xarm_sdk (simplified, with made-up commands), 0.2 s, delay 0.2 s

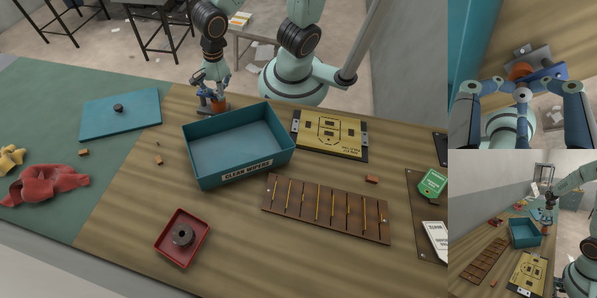R 304 -135 91, -2 -2 -100, -62 -79 2, 25, tips 0 -20 131, 18 10 132, -18 10 132. Base. Camera 747 232 619, -42 -35 -84, -56 83 -6
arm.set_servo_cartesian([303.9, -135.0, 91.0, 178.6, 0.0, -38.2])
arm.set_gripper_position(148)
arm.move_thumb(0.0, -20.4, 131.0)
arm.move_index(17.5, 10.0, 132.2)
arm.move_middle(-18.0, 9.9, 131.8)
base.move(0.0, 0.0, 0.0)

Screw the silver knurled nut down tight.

arm.set_servo_cartesian([305.0, -134.9, 91.1, 179.1, -1.2, -89.0])
arm.set_gripper_position(59)
arm.move_thumb(0.0, -14.6, 128.3)
arm.move_index(8.3, 5.0, 126.8)
arm.move_middle(-8.3, 4.9, 125.6)
base.move(-0.2, -0.3, 0.0)
